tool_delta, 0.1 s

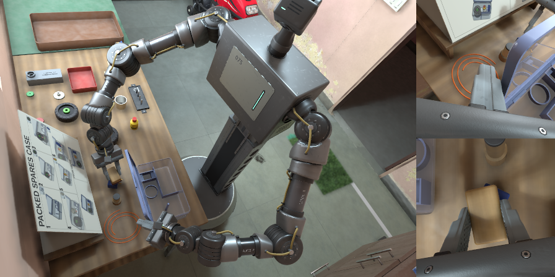R -120 1111 497, 29 87 -41, -82 0 -58, 39. L 18 996 272, -74 57 34, 42 0 91, 0. Base. Camera 1169, 21 81 55, 97 -26 0

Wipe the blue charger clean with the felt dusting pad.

R511512510500500500490 L500499501500500500501 B500500500
